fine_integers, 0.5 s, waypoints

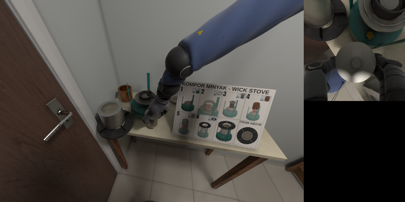R 526 56 84, 21 25 -94, 77 -64 0, 53, tips 0 -37 176, 15 38 178, -15 38 178. Base. Head 8 40. Camera 140 7 535, 76 10 -65, 13 -99 0
52620,5626,8362,-26862,-12518,-4509,5264,0,-3744,17577,1517,3758,17753,-1517,3781,17780,0,0,0,1343,7003

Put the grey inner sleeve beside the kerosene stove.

52726,5462,7686,-26878,-12515,-4455,3816,0,-881,16687,1517,1471,17156,-1517,1299,17172,4,-7,-2,1338,7003
